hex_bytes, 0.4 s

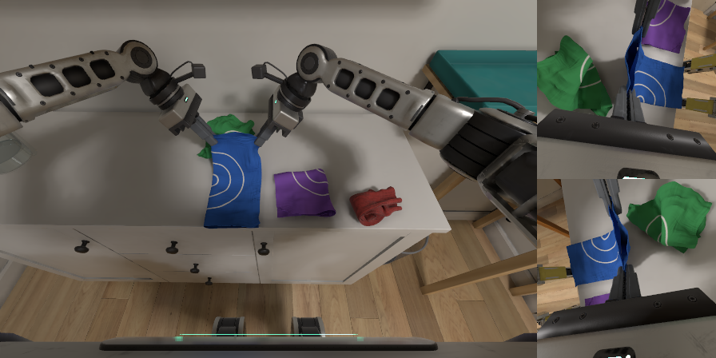R -21 385 394, -53 84 -8, 2 10 99, 2. L -139 385 397, 53 85 -9, -2 -10 -100, 3. Base. Head 0 54. Camera 1286, 0 81 58, 100 0 0

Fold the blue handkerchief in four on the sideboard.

8356767A169E7FC721FFF84298C79B9668068DAFFF800800800800800
